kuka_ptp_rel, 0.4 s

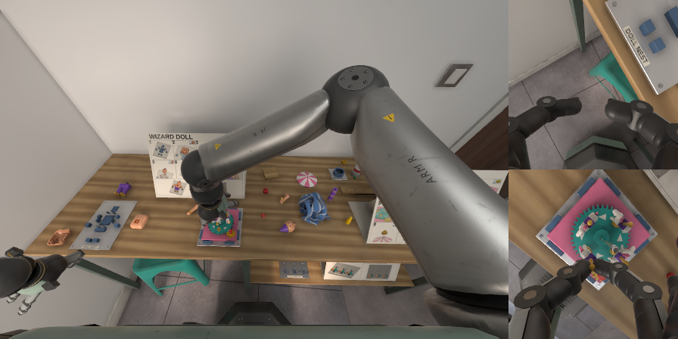R joints 108 -9 -111 102 -62 -2 -117, 428 138 139, 22 11 -97, 74 -67 9, 0, tips 0 -11 145, 23 84 142, 0 7 147, -23 84 142. L joints 103 122 -120 127 -62 -39 -129, 275 598 72, 26 36 -89, 82 -58 1, 20, tips 0 20 129, 23 -103 129, 0 -18 130, -23 -103 129. Torso joints 749. Base. Head 0 46. Camera 134 4 677, 69 0 -72, 0 -100 0

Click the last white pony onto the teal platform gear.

R: PTP_REL {A1 -1.60, A2 -0.79, A3 -1.51, A4 -1.04, A5 0.88, A6 -1.16, A7 -0.47}
R: SET_index({index_x 0.0, index_y -1.6, index_z 0.6})
R: SET_middle({middle_x 0.0, middle_y 1.0, middle_z 0.8})
R: SET_ring({ring_x 0.0, ring_y -1.1, ring_z 0.9})
L: GRIP(20.6)
